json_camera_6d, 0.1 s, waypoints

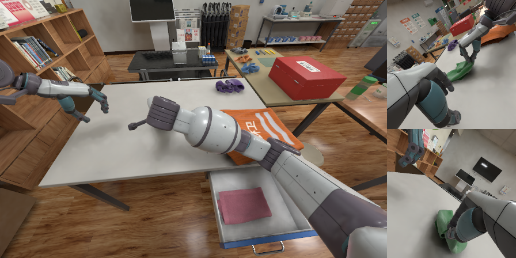R -166 -54 616, -10 40 91, -30 -88 36, 0, tips 20 48 155, 25 65 155, 6 62 155. L -406 -64 531, 6 61 79, -70 59 -40, 53, tips 22 -21 153, 30 -94 155, 6 -94 154. Base. Head -6 49. Camera 1350, 0 -66 -75
{"right": {"position": [-0.166, -0.054, 0.616], "rotation": [-0.948, 0.240, -0.212, -0.303, -0.884, 0.355], "gripper": 0.000, "thumb": [0.020, 0.048, 0.155], "index": [0.025, 0.065, 0.155], "middle": [0.006, 0.062, 0.155]}, "left": {"position": [-0.406, -0.064, 0.531], "rotation": [0.709, 0.529, -0.466, -0.702, 0.590, -0.399], "gripper": 0.053, "thumb": [0.022, -0.021, 0.153], "index": [0.030, -0.094, 0.155], "middle": [0.006, -0.094, 0.154]}, "base": [0.000, 0.000, 0.000], "head": [-0.098, 0.851]}

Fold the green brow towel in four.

{"right": {"position": [-0.166, -0.038, 0.616], "rotation": [-0.928, 0.280, -0.245, -0.352, -0.874, 0.335], "gripper": 0.000, "thumb": [0.024, 0.081, 0.141], "index": [0.029, 0.044, 0.146], "middle": [0.007, 0.052, 0.150]}, "left": {"position": [-0.406, -0.064, 0.531], "rotation": [0.715, 0.525, -0.462, -0.696, 0.594, -0.404], "gripper": 0.053, "thumb": [0.022, -0.021, 0.153], "index": [0.030, -0.095, 0.154], "middle": [0.006, -0.094, 0.154]}, "base": [-0.001, 0.000, 0.000], "head": [-0.105, 0.863]}
